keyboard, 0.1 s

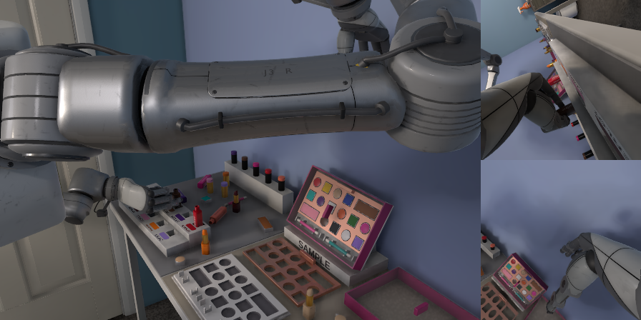R 214 191 807, 0 100 0, 71 0 71, 104, tips 9 -10 133, 25 112 135, 7 113 135, -11 113 131. L -192 545 1026, 81 20 55, -56 0 83, 9, tips 15 -31 135, 17 -65 135, 7 -49 68, -11 -46 60. Camera 614, -1 39 92, 100 3 0

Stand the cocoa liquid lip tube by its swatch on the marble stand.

L> z7 thumb -1 4 0 index 0 -5 0 middle 0 0 2 ring 0 1 3
